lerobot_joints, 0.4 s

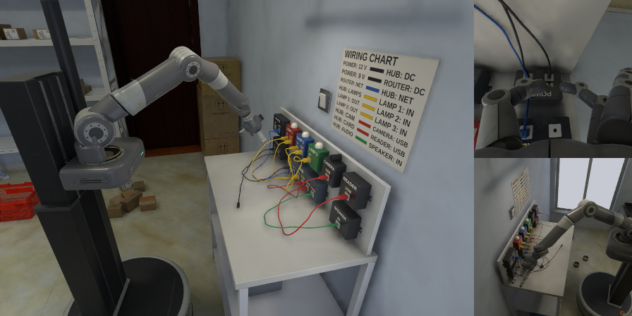R joints -26 57 22 76 -70 34 -28, 713 471 98, 51 18 -84, -22 97 7, 23, tips 0 -24 158, 30 121 161, 0 22 160, -30 125 157. Torso joints 780. Camera 507 -860 671, 4 89 -45, 100 -4 -1
{"j1.pos": -26.2, "j2.pos": 56.8, "j3.pos": 21.7, "j4.pos": 75.8, "j5.pos": -69.6, "j6.pos": 34.0, "j7.pos": -27.5, "grip.pos": 15, "thumb_x.pos": 0.0, "thumb_y.pos": -23.9, "thumb_z.pos": 158.2, "index_x.pos": 30.3, "index_y.pos": 120.7, "index_z.pos": 160.5, "middle_x.pos": 0.0, "middle_y.pos": 22.0, "middle_z.pos": 160.1, "ring_x.pos": -30.3, "ring_y.pos": 124.8, "ring_z.pos": 156.9, "t1.pos": 779.8}

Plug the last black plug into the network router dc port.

{"j1.pos": -25.9, "j2.pos": 54.6, "j3.pos": 22.0, "j4.pos": 77.4, "j5.pos": -69.0, "j6.pos": 34.9, "j7.pos": -27.6, "grip.pos": 15, "thumb_x.pos": 0.0, "thumb_y.pos": -23.7, "thumb_z.pos": 158.2, "index_x.pos": 30.3, "index_y.pos": 123.2, "index_z.pos": 158.0, "middle_x.pos": 0.0, "middle_y.pos": 22.7, "middle_z.pos": 159.9, "ring_x.pos": -30.3, "ring_y.pos": 125.2, "ring_z.pos": 157.0, "t1.pos": 779.8}
